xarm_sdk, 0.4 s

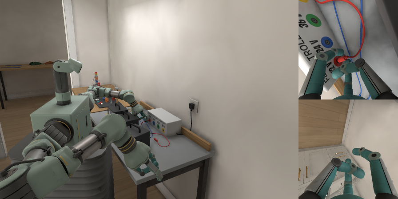R 448 -328 216, 56 10 -82, 81 14 57, 31, tips 0 29 102, 19 10 146, -18 10 147. L 405 509 41, 51 -2 -86, -78 -45 -45, 31, tips 0 -29 103, 19 -10 146, -18 -10 147. Base. Camera 415 -907 685, 2 95 -31, 100 -1 1
right.set_servo_cartesian([447.9, -328.4, 215.8, 145.0, 0.0, 100.1])
right.set_gripper_position(185)
right.move_thumb(0.0, 28.6, 102.2)
right.move_index(18.5, 10.1, 146.3)
right.move_middle(-18.0, 10.2, 146.8)
left.set_servo_cartesian([404.8, 509.0, 41.1, -152.7, -14.0, -67.2])
left.set_gripper_position(187)
left.move_thumb(0.0, -28.8, 102.6)
left.move_index(18.7, -10.4, 146.1)
left.move_middle(-17.9, -10.3, 146.6)
base.move(0.0, 0.0, 0.0)

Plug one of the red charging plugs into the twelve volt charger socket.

right.set_servo_cartesian([448.0, -328.2, 215.8, 145.0, -0.1, 100.1])
right.set_gripper_position(186)
right.move_thumb(0.0, 28.4, 101.5)
right.move_index(18.0, 9.6, 145.6)
right.move_middle(-17.9, 10.2, 146.9)
left.set_servo_cartesian([402.4, 509.7, 42.3, -152.7, -13.9, -67.2])
left.set_gripper_position(184)
left.move_thumb(0.0, -28.7, 102.6)
left.move_index(18.8, -9.9, 146.1)
left.move_middle(-17.3, -10.5, 146.9)
base.move(-0.1, -0.1, 0.0)
